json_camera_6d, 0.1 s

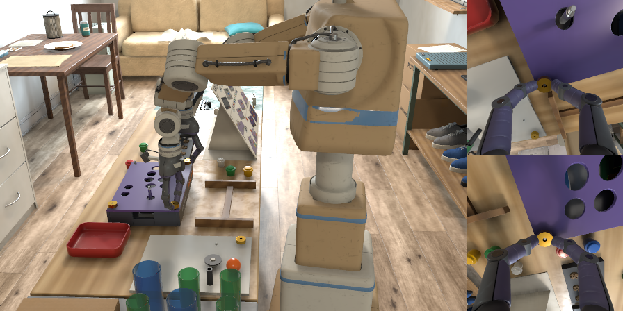R -150 11 1573, 2 90 43, -94 -13 33, 17, tips 0 -17 145, 0 16 145. L -162 126 1328, 1 91 42, 32 -41 86, 18, tips 0 16 145, 0 -18 146. Base. Camera 749, -2 -90 -43
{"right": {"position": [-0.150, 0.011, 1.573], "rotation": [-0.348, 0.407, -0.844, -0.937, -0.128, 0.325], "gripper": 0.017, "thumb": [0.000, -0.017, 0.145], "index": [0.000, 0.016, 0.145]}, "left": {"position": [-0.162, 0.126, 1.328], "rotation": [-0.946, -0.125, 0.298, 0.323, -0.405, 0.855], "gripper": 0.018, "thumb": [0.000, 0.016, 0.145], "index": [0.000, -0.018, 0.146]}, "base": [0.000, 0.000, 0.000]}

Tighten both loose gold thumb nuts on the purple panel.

{"right": {"position": [-0.150, 0.010, 1.573], "rotation": [-0.356, 0.406, -0.842, -0.934, -0.132, 0.332], "gripper": 0.003, "thumb": [0.000, -0.002, 0.138], "index": [0.000, -0.006, 0.135]}, "left": {"position": [-0.161, 0.126, 1.327], "rotation": [-0.942, -0.130, 0.309, 0.335, -0.404, 0.851], "gripper": 0.003, "thumb": [0.000, 0.000, 0.138], "index": [0.000, 0.006, 0.135]}, "base": [0.000, 0.000, 0.000]}
